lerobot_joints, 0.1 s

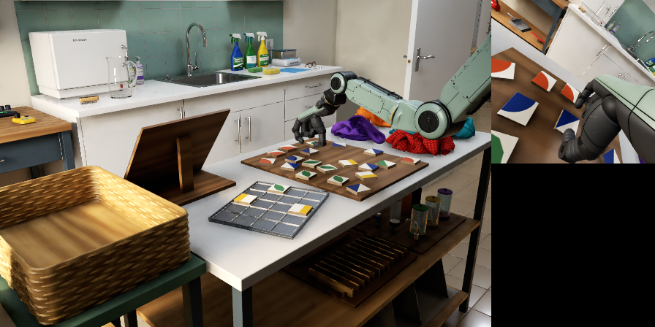R joints -4 29 77 3 -69 -4, 767 80 39, 0 0 -100, 99 14 0, 30, tips 22 22 130, 22 91 132, 8 52 89, -14 49 79. Torso joints 673. Base. Camera -402 1029 488, 82 -48 -32, -51 -86 -2
{"j1.pos": -4.3, "j2.pos": 29.2, "j3.pos": 76.8, "j4.pos": 2.7, "j5.pos": -69.2, "j6.pos": -3.9, "grip.pos": 26, "thumb_x.pos": 21.8, "thumb_y.pos": 22.2, "thumb_z.pos": 130.3, "index_x.pos": 21.7, "index_y.pos": 90.9, "index_z.pos": 132.0, "middle_x.pos": 7.8, "middle_y.pos": 52.4, "middle_z.pos": 89.2, "ring_x.pos": -13.6, "ring_y.pos": 48.7, "ring_z.pos": 79.3, "t1.pos": 672.7, "forward.pos": 0.0, "left.pos": 0.0, "turn_left.pos": 0.0}

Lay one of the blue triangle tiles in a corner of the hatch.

{"j1.pos": -4.3, "j2.pos": 28.9, "j3.pos": 75.6, "j4.pos": 2.6, "j5.pos": -67.6, "j6.pos": -3.9, "grip.pos": 26, "thumb_x.pos": 21.7, "thumb_y.pos": 22.3, "thumb_z.pos": 130.3, "index_x.pos": 21.4, "index_y.pos": 91.0, "index_z.pos": 132.3, "middle_x.pos": 7.9, "middle_y.pos": 52.9, "middle_z.pos": 89.1, "ring_x.pos": -13.7, "ring_y.pos": 48.7, "ring_z.pos": 79.4, "t1.pos": 672.7, "forward.pos": 0.1, "left.pos": 0.0, "turn_left.pos": 0.0}
